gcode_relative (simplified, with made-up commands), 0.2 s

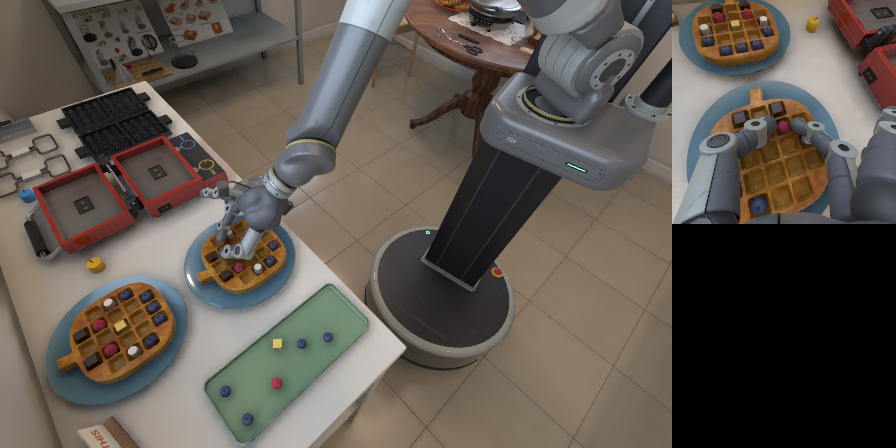R 631 -404 51, 57 -38 -73, -52 -85 4, 19, tips 0 -23 176, 30 123 159, 0 20 179, -30 121 160. Camera 823 -2 635, -51 -34 -79, -60 80 5

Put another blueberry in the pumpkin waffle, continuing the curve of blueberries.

G91 G1 X0.0 Y0.0 Z0.0 A0.0 B0.0 C0.0 S19.6
M100 (index) 0.0 0.7 -1.2
M100 (ring) 0.0 1.2 -0.6
